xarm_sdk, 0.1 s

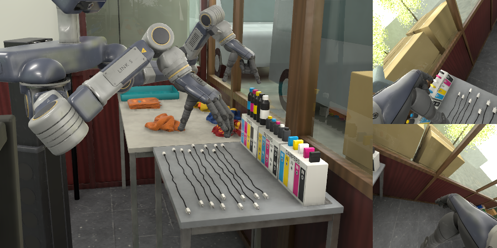R 520 -212 395, 0 0 -100, 100 0 0, 96, tips 15 -12 123, 21 106 124, 4 106 125, -13 107 122, -28 104 102. L 525 274 432, 0 0 -100, -100 0 0, 72, tips 15 12 123, 15 -106 124, 6 -44 75, -10 -40 67, -21 -39 59. Base. Camera 766 -1178 692, -28 92 -28, 96 29 0
right.set_servo_cartesian([520.2, -212.0, 395.2, -179.8, 0.0, 90.0])
right.set_gripper_position(850)
right.move_thumb(14.9, -12.0, 123.1)
right.move_index(21.1, 105.6, 124.2)
right.move_middle(3.9, 106.3, 125.3)
right.move_ring(-12.6, 106.7, 121.6)
right.move_little(-28.1, 104.4, 102.2)
left.set_servo_cartesian([525.2, 273.6, 432.3, 179.8, 0.0, -90.0])
left.set_gripper_position(638)
left.move_thumb(15.2, 12.3, 123.0)
left.move_index(15.5, -105.5, 123.8)
left.move_middle(6.1, -43.9, 74.8)
left.move_ring(-10.1, -40.3, 66.6)
left.move_little(-21.0, -38.7, 59.4)
base.move(0.0, 0.0, 0.0)

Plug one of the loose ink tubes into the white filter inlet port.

right.set_servo_cartesian([520.2, -211.9, 395.2, -179.9, 0.1, 90.0])
left.set_servo_cartesian([525.3, 273.6, 432.2, 179.9, 0.0, -90.0])
left.move_thumb(15.1, 12.0, 123.1)
left.move_index(15.7, -105.7, 124.2)
left.move_middle(6.7, -43.1, 75.6)
left.move_ring(-10.2, -40.4, 66.0)
left.move_little(-21.5, -38.4, 59.9)
base.move(5.0, 2.3, -1.7)
